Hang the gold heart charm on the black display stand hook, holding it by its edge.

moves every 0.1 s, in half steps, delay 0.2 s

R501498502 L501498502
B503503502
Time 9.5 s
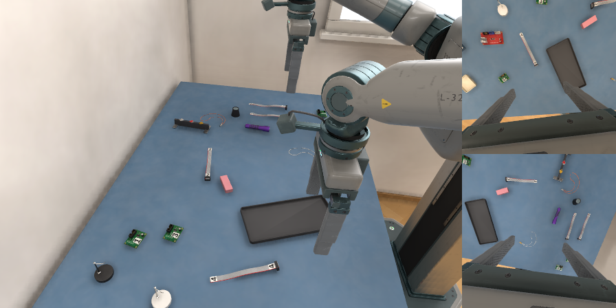C540 R543601455500600500510500599128e570544534 L541617342500600500510500599128e599520286

B510511509
R502500499 L502500499 B520523517
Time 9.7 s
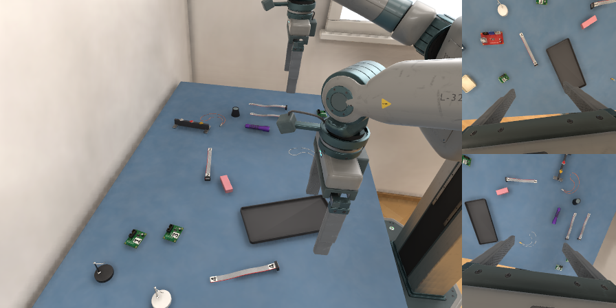C540 R543601454500600500510500600128e569544534 L541616342500600500510500600128e598520285

B529533524
B535539528
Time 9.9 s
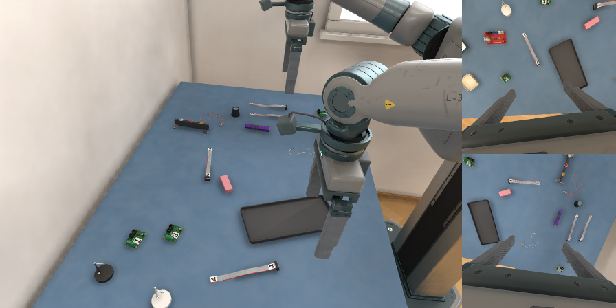C540 R540600451500600500508500600128e566544531 L540616338500600499508501600128e598520284

B538542531
B537543531
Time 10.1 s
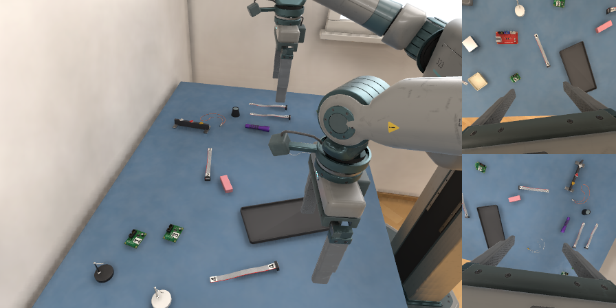C540 R528601433500600500503500600128e549545515 L534617321500600500503500600128e595520269

B534539529
B528532524
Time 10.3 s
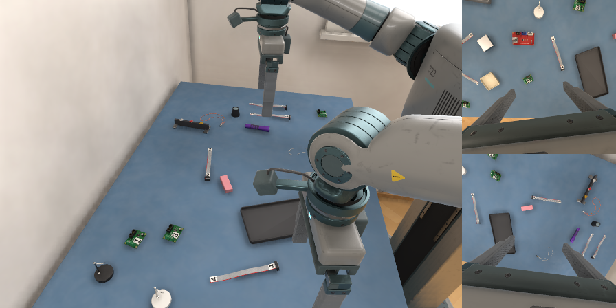C540 R520601421500600500499500600128e542545507 L530617309500600500500500600128e594520263

B520523518
B510512509
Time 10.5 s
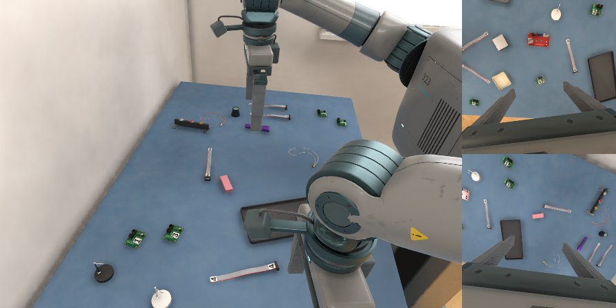C540 R512601407500600501495499600128e530544494 L527617296500600500495500600128e593520252

hold
hold
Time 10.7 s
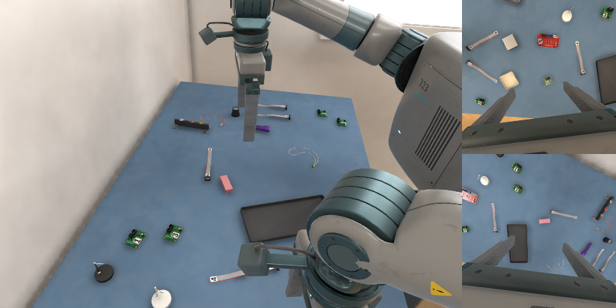C540 R508601400500600501493499600128e522544485 L526617288500600501493499600128e593520245

hold
hold
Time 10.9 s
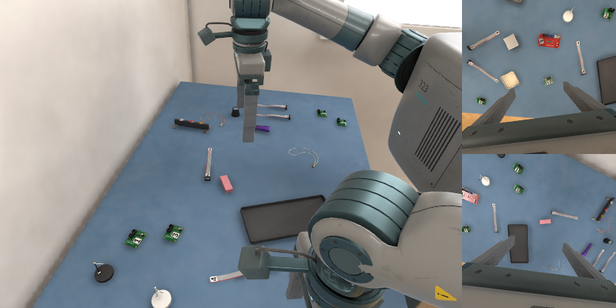C540 R509601400500600500493500600128e521544484 L526617289500600500493500600128e593520244

hold
hold
